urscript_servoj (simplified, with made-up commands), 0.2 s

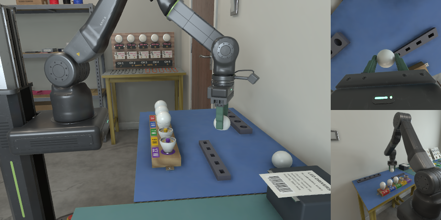R joints 15 48 80 0 51 16, 565 -203 889, 1 0 -100, -52 -85 -1, 51. Torso joints 472. Base. Camera 316 -899 1148, 10 95 -29, 99 -11 -2
servoj([0.2625, 0.8387, 1.4047, 0.0043, 0.8876, 0.2848])
rq_move(136)
set_torso([0.472])
set_base([0.000, 0.000, 0.0000])

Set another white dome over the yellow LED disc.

servoj([0.2742, 0.7459, 1.5593, 0.0040, 0.8309, 0.2728])
rq_move(137)
